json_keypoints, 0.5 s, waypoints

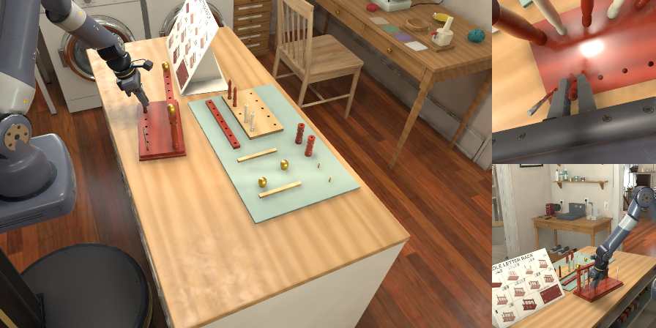R 445 266 71, 32 -6 -94, -20 -98 -1, 12. Base. Camera 288 -871 891, 31 63 -71, 91 -40 4
{"arm": {"points": [406.7, 273.0, 184.9, 448.6, 281.6, 71.6, 442.0, 249.9, 71.4]}, "base": [0.0, 0.0, 0.000]}

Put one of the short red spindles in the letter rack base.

{"arm": {"points": [406.5, 273.0, 184.7, 449.9, 288.1, 71.5, 440.7, 243.6, 71.2]}, "base": [0.0, 0.1, 0.000]}
